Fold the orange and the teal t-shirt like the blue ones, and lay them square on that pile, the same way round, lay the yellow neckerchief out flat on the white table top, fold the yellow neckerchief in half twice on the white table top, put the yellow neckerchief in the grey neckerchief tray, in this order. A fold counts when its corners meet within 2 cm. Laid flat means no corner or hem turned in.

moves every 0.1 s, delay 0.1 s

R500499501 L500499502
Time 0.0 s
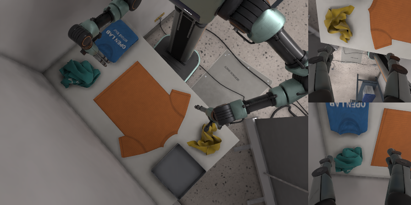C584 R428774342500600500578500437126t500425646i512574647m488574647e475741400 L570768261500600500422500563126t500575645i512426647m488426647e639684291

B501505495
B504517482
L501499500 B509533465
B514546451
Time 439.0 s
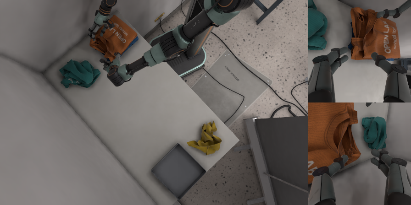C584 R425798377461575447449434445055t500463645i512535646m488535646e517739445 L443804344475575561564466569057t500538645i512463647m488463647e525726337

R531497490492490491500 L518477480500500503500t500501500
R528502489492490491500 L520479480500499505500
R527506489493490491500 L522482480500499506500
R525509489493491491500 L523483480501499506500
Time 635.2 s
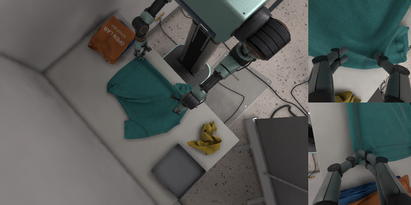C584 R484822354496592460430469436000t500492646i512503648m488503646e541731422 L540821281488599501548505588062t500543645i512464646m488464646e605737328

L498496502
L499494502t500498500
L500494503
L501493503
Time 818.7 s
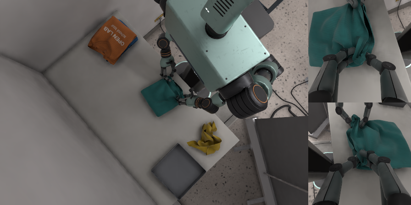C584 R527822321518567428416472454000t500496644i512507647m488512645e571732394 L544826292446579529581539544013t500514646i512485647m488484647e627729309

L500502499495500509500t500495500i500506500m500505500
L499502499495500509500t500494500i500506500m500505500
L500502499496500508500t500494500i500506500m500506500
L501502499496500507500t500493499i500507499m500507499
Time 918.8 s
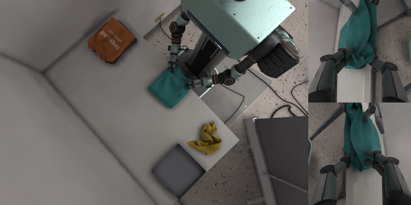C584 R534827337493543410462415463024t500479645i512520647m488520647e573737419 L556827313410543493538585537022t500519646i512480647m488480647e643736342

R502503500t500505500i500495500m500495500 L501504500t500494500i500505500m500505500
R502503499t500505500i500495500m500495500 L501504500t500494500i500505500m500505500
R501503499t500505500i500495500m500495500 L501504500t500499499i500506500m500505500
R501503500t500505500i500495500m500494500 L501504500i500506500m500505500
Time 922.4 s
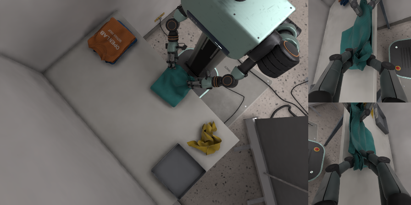C584 R532811336505554416450429451003t500488646i512506647m488510646e578730422 L555811311422562509556562555000t500512644i512495647m488495646e648729347

R500494497501500498500t500518492 L499495497503500498500
R500497497t500519490i500484492m500487494 L500498498
R500499498m500486494
Rt500520490i500483492 L501501499
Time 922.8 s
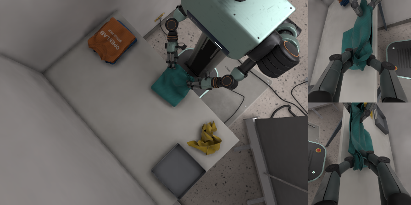C584 R531809335506555417448431450002t500489646i512506647m488510646e579730422 L554809311424564512558559556000t500512644i512495647m488495646e648729347

Rt500521489i500482491m500485493
Rt500522489
Rt500522488i500481490m500484492
Rt500523487m500483492
Rt500524487i500480490 L502502498
Ri500479489
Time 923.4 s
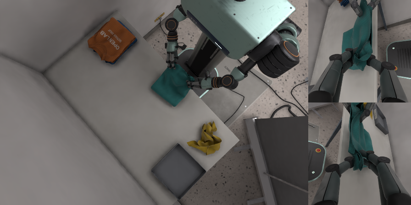C584 R531809335506555417448430450002t500489645i512506647m488510646e579730422 L554809311424563512558559556000t500512644i512495647m488495646e648729347

Rt500525486m500482491
Rt500526485i500478488m500481491
Rt500527485
Rt500527484i500477487m500480490
R501499498t500528483i500476487 L501499499
R501493498t500529483m500479490e488494513 L501493499e486488515
R501484498e488485513 L501485498e486480515
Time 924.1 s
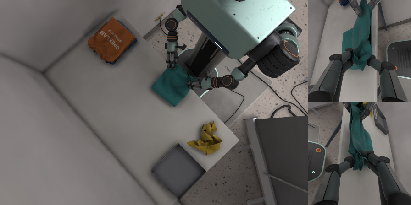C584 R531809335506555417448430450002t500489645i512506647m488509646e579729422 L554809311424563512558559556000t500512644i512495647m488495646e648728347

R501477498e489479514 L501478498e486474515
R501474498e490478514 L501476498e486473517
R501475498e490479514 L501477499e485473517
R501479498e488480514 L501479498e485474516
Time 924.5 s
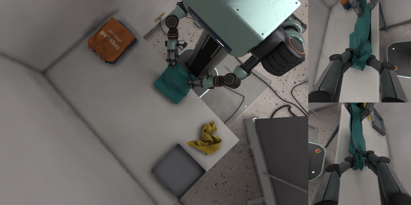C584 R531800335506555417448430450002t500489645i512506647m488509646e580721422 L554800311424564512558559556000t500512644i512495647m488495646e648720347

R501482498e487482514 L501482498e485476515
R501485498e485484513 L501486498e485478513
Re485492513 Le484486513
hold
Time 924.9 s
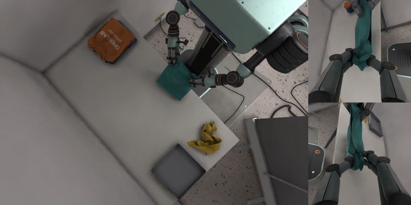C584 R531791335506555417448430450002t500489645i512506647m488509646e580713422 L554792311424564512558559556000t500512644i512495647m488495646e648712347

R500501498
hold
hold
L501501499
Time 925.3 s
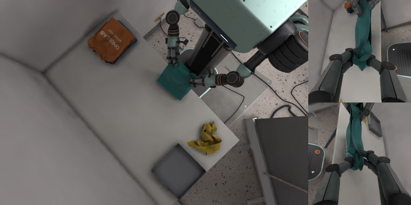C584 R531791335506555417448430450002t500489645i512506647m488509646e579712422 L554791311424563512558559556000t500512644i512495647m488495646e648711347

hold
hold
R500500497 L500500498501500499500
R498499496501499500500 L499498498502500499500
R495497495 L496496496504499499500
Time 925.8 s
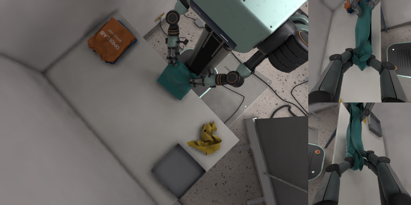C584 R531791335507555417448431450002t500489645i512506647m488509646e579712422 L554791311424564512558558557000t500512644i512495647m488495646e648711347

R492494494 L493494495506499499500
R489491492501499501500 L490492494509498499500
R485488490501498501500 L488490493511498498500
R483487489501498501500 L487488492512498497500
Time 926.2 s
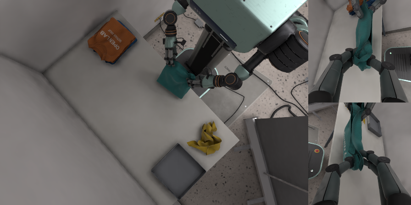C584 R527788333507556418450431448002t500489645i512506647m488509646e578713422 L551787310425564517558551564000t500512644i512495647m488495646e647713346

R481486489502498501500 L485487492513497497500
R481486488502498501500 L485487492513497497500
R481486488502498502500 L484487492514497497500m500520489
R481486488502498502500 L485488491513498497500
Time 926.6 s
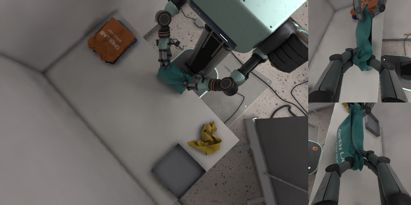C584 R519782329509558419452431445002t500489645i512506647m488509646e573717421 L544781307427563525557536574000t500512644i512495647m488495646e643718343

R482486488502498502500 L485488491513498497500
R481486487502498502500 L484488491513498497500
R482487487502498502500 L484488492514498496500
R481487487502498503500 L483489492514497496500
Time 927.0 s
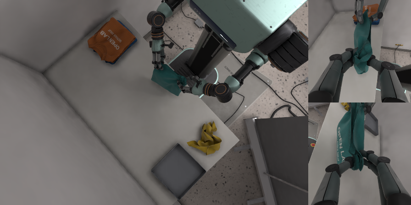C584 R510775325510561421455432442002t500489645i512506647m488509646e566723420 L537776305429561535556519581000t500512644i512495647m488495646e637724337

R481488487503498503500 L484489492513497496500
R481488487503498503500 L484489492513498496500
R481488486503498503500 L483489492513498496500
R481488486503498503500 L483490491513498495500
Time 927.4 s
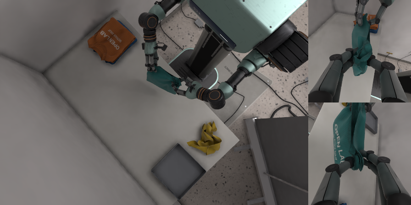C584 R502770321510564424460433438001t500489645i512506647m488509646e558728416 L529770303431558544553499585000t500512644i512495647m488495646e630730330

R481489486504498503500 L483490492513498495500
R481490487504498504500 L483491492513498495500
R481490487504498504500 L483491492513497495500
R481490487504497504500 L483492492512497495500
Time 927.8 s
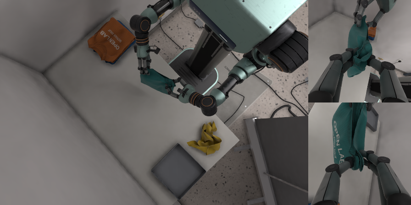C584 R493765316509568427465434434001t500489645i512506647m488509646e549734410 L521766300434554552549480584000t500512644i512495647m488495646e621735323

R481490486504497504500 L483492493512497495500
R481491486505498504500 L482492493513498494500
R481492486505498504500 L482493492513498494500
R481492486505498505500 L482493492512497494500
